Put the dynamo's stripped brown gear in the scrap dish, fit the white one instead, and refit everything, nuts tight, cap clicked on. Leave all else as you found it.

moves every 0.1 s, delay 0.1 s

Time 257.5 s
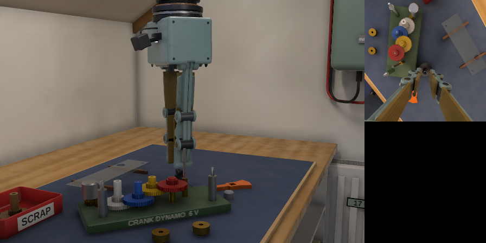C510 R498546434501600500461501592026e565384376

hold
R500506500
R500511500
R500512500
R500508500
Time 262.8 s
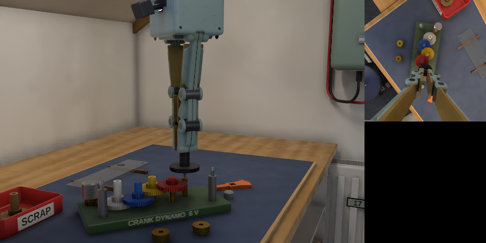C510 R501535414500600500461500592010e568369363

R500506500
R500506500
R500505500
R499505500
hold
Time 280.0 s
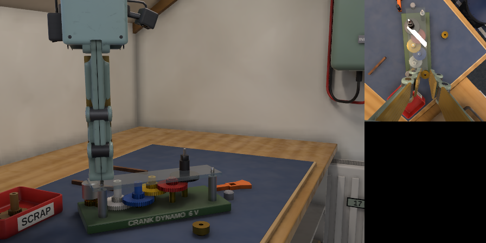C510 R470539392500600500521500402023e550379349

R500505500
R500503500500500501500
R500500500500500500500
hold
hold
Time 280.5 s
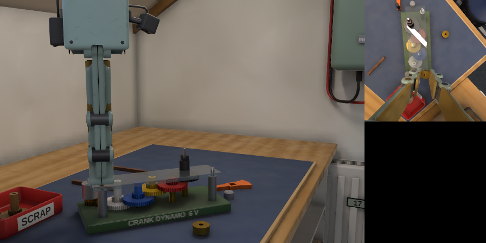C510 R470541392501600500521500402023e550380350

hold
hold
hold
R500500500500517501500
R500500500500534501500
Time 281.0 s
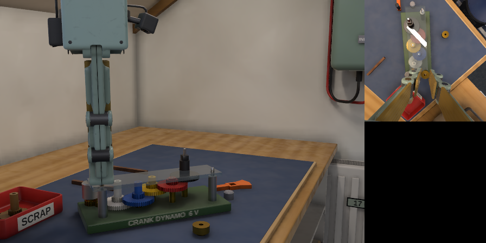C510 R470541392500600500512500401023e550380350

R499500500500540500500
R499500500500540499500
R499500500500540500500
R500500500500540501500
R500500500500541501500
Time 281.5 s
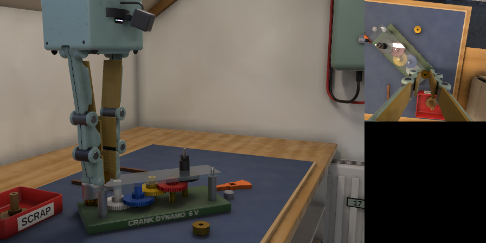C510 R470541392500600500440500420023e550380350

R500500500500540500500
R499500500500540500500
R499500500500540500500
R500500500500540501500
R500500500500540501500
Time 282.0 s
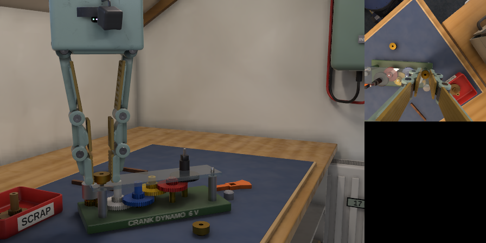C510 R470541392500600500401500484023e550380350

R500499500499541500500
R499499500499541500500
R499499500500540500500
R499499499501540500500
R499499500500540500500
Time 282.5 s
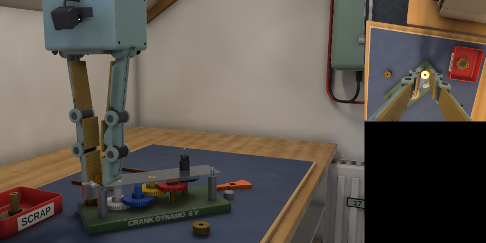C510 R470541392501600501417500556023e550380349

R500499500500541501500
R500499500500541501500
R500499500500540501500
R499499500500540500500
R499499500500540500500
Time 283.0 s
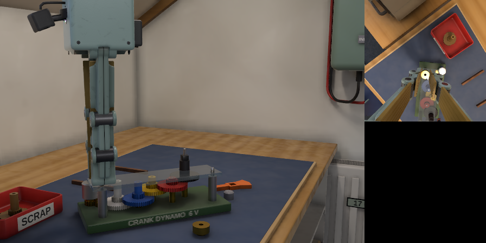C510 R470541392500600500480500598023e550380350

R499499500500540500510
R500499500500531501508
R500499500500514501500
hold
hold
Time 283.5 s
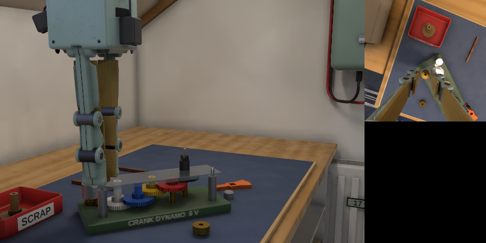C510 R470540392500600500522500597031e550379350

R500501499500489500500
R500500500500473500500
R500500500500462500500
R500500500500459500500
R500500500500459500500
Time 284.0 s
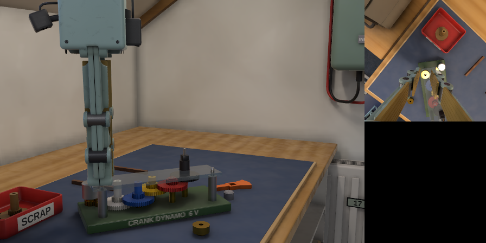C510 R470540392500600500473500596031e550379350

R500500500500460500500
R500500500500460500500
R500500500500460500500
R500500500500460500500
R500500500500460500500
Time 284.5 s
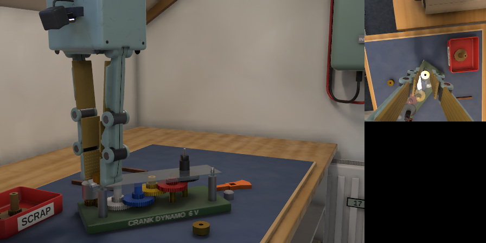C510 R470540392500600500414500551031e550379350

R500500500500460500500
R500500500500460500500
R500500500500460500500
R500500500500460500500
R500500500500460500500
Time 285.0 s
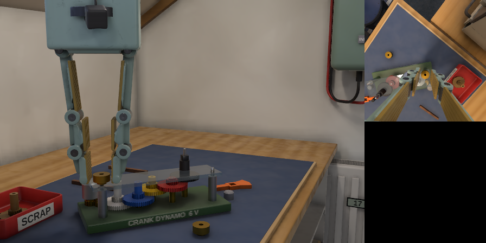C510 R470541392500600500402500478031e550380350

R500500500500460500500
R499500500500460500500
R500500500500460500500
R500500500501460500500
R500500500501460500500
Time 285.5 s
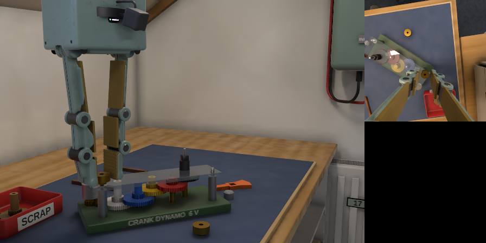C510 R470540392500600500445500417031e550380350

R500500500500460500500
R500500500500459500500
R500500500500460500500
R500500500500460500500
R500500500500460500500
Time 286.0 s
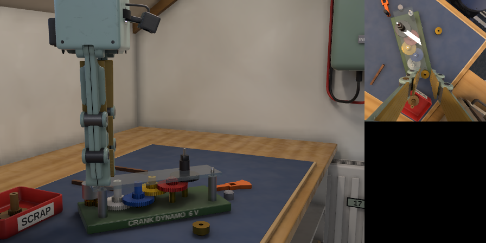C510 R470541392500600500518500402031e550379350

R500500500500460500500
R500500500500460500500
R500500500500460500500
R500500500500460500500
R500500500500460500500
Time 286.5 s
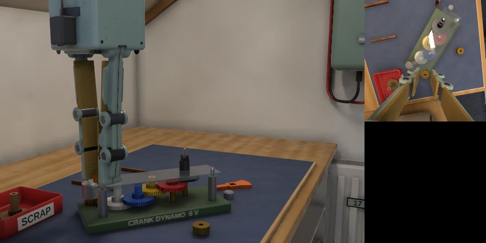C510 R470540392500600500581500441031e550380350

R500500500500460500500
R500500500500460500500
R500500500500460500500
R500500500500460500500
R500500500500460500500
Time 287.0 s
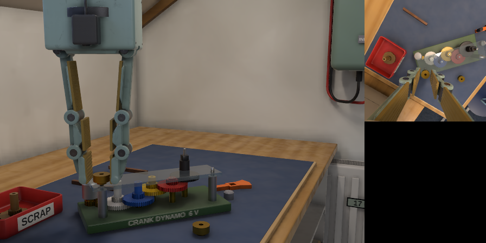C510 R470541392500600500599500513031e550380350

R500500500500460500500
R500500500500460500500
R500500500500461500500
R500500500500473500500
R500500500500489500500
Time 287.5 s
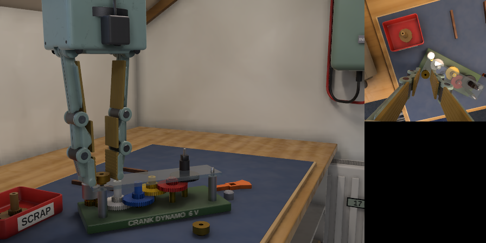C510 R470541392500600500569500573031e550380350

hold
R500500500500501500483
hold
hold
hold
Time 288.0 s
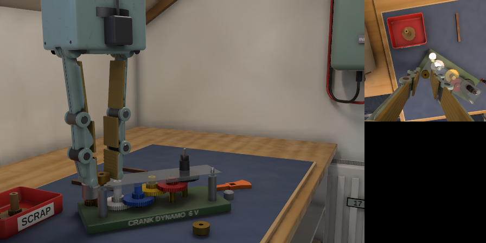C510 R470541392500600500568500573024e550380350

hold
hold
hold
hold
R500500500500517500500
R500500500500534501500
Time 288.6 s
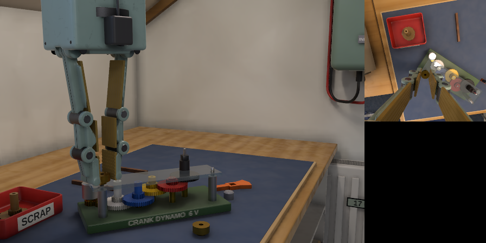C510 R470541392500600500575500567023e550380350

R500500500500540501500
R499500500500540500500
R499500499500540500500
R499500500500540500500
R500500500500540500500
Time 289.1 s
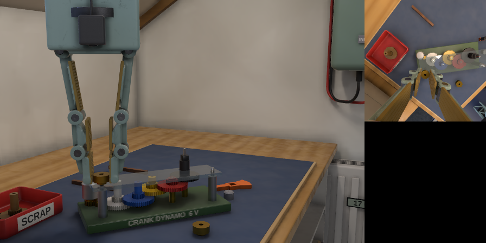C510 R470541392500600501600500497023e550380349

R500500500499540500500
R500500500500540501500
R499500500500540500500
R499500499500540500500
R499500500500541501500
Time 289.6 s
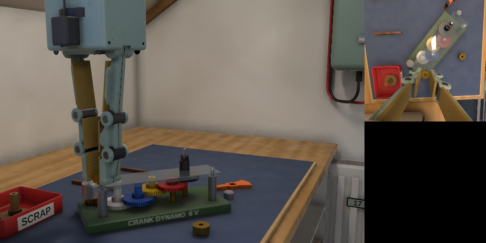C510 R470541392501600500570500429023e550380350

R500499500500540501500
R500499500500540500500
R499499500500540500500
R499499500500540501500
R499499500500540501500
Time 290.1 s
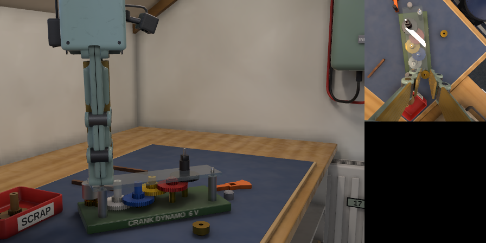C510 R470541392500600500502500400023e550380350

R499499500500541500500
R499499500500540500500
R499499500500540501500
R500499500500540501500
R499499500500540500500
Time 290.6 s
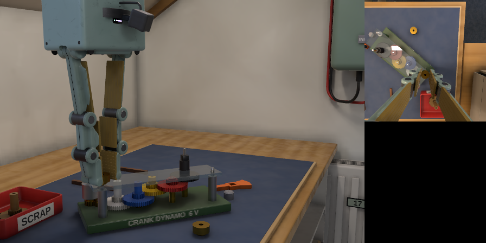C510 R470541392500600500432500427023e550380350

R499499500500540500500
R499499500500541501500
R500499500500541500500
R499499500500540500500
R499499500500540501500
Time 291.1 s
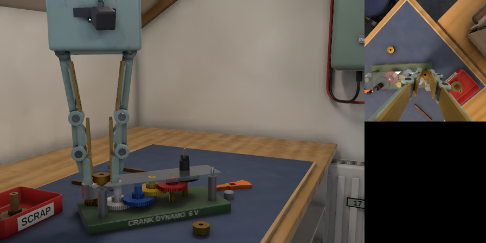C510 R470541392500600500400500494023e550380350

R500499500500540501500
R500499500500540500500
R500499500500540500500
R499499500500540501500
R500499500500540501500
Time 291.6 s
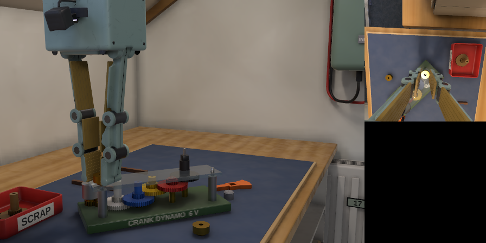C510 R470541392500600500423500564023e550380350

R500499500500541500500
R500499500500541500500
R500499500500540500500
R500499500500540501500
R500499500500540500500
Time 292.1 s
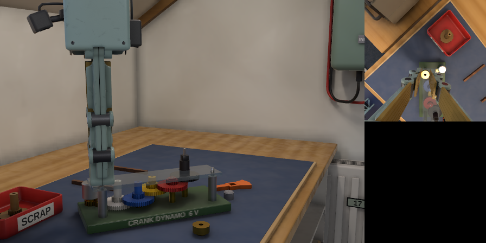C510 R470541392500600500489500599023e550380350

R500499500500535500510
R499499500500520500508
hold
hold
hold
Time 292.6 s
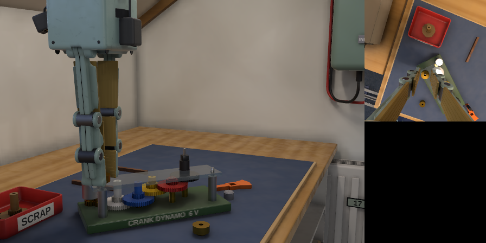C510 R470540392500600500522500597032e550380350

hold
R501500499500495500500
R501500499500480500500
R500500500500465500500
R500500501500460500500
R500500500500460500500
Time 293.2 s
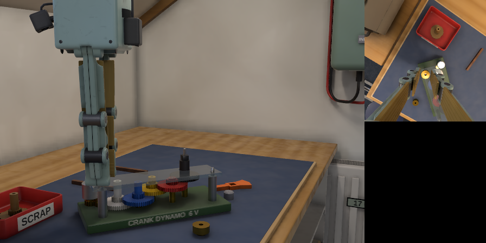C510 R470540392500600500494500600032e550380350

R500500500500460500500
R500500500500459500500
R500500500500459500500
R500500500500460500500
R500500500500460500500
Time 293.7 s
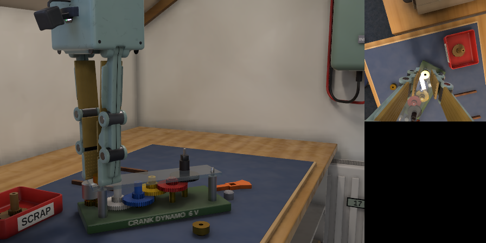C510 R470540392500600500422500562032e550380350

R500500500500460500500
R500500500500460500500
R500500500500460500500
R500500500500460500500
R500500500500460500500
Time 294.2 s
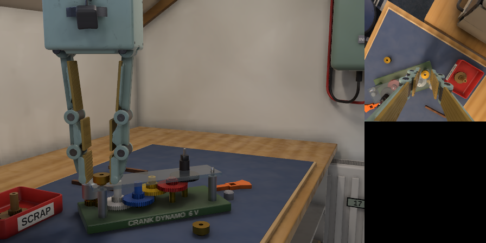C510 R470540392500600500400500491032e550380350

R500500500500460500500
R500500500500460500500
R500500500500460500500
R500500500500460500500
R500500500500460500500
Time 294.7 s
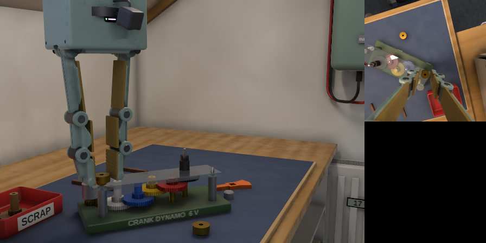C510 R470541392500600500434500425032e550380350

R500500500500460500500
R500500500500459500500
R500500500500460500500
R500500500500460500500
R500500500500460500500
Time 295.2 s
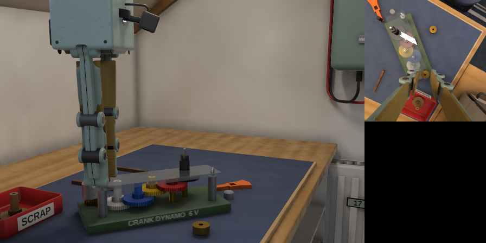C510 R470540392500600500504500400032e550380350

R500500500500460500500
R500500500500460500500
R500500500500460500500
R500500500500460500500
R500500500500460500500
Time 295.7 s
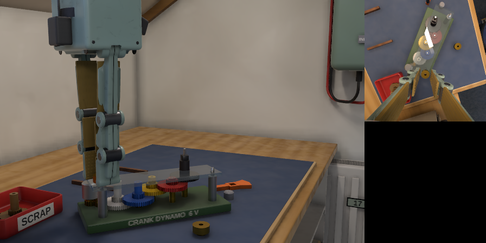C510 R470541392500600500572500431032e550380350

R500500500500460500500
R500500500500460500500
R500500500500460500500
R500500500500460500500
R500500500500460500500
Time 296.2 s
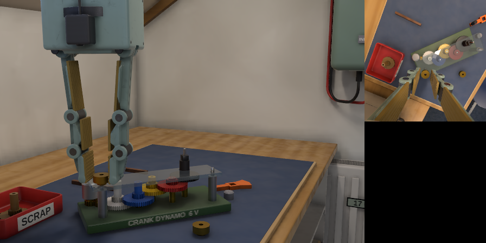C510 R470541392500600500600500499032e550380350

R500500500500460501500
R500500500500460500500
R500500500500460500500
R499500500500467500500
R500500500500483500500
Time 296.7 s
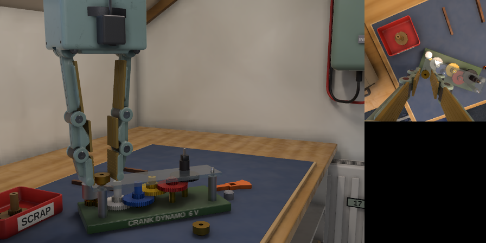C510 R470540392500600500578500563032e550380350

hold
hold
R500500500500501500483
hold
hold
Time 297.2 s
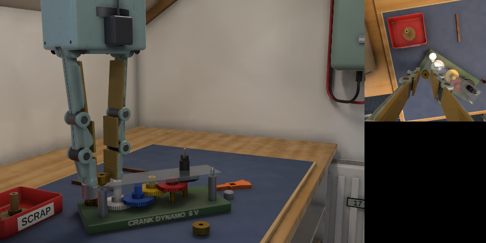C510 R470540392500600500568500574031e550380349

hold
hold
hold
hold
hold
R500500500500517500500
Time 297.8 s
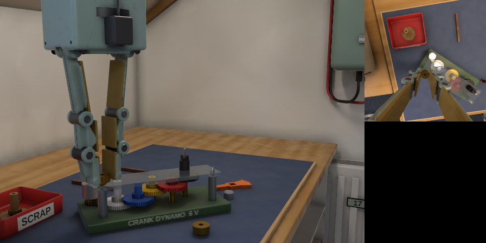C510 R470541392500600500568500573023e550380350

R500500500500534500500
R500500500500540500500
R499500500500540500500
R499500500500540500500
R500500500500540501500
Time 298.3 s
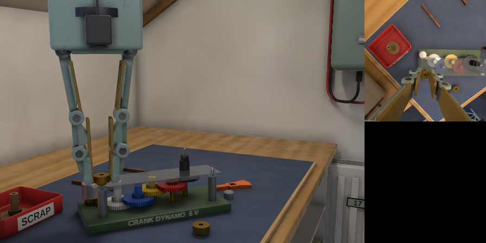C510 R470541392500600500599500512023e550380350

R500500500500541501500
R499500500500540500500
R499500500500540500500
R499500500500540500500
R500500500500540501500
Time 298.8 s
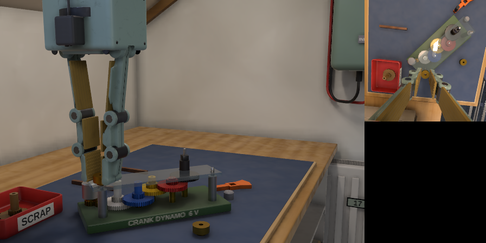C510 R470541392500600500580500440023e550380350

R500500500500540501500
R500500500500541500500
R499500500500540500500
R499500500500540500500
R500500500500540501500
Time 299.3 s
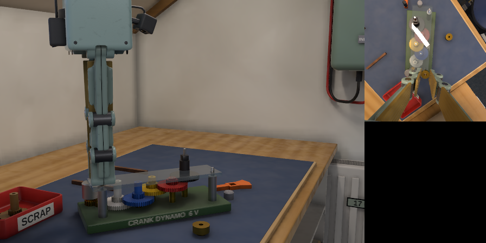C510 R470541392500600500517500401023e550380350

R500500500500540501500
R500499500500540500500
R499499500499540500500
R499499500499540500500
R500499500500540501500
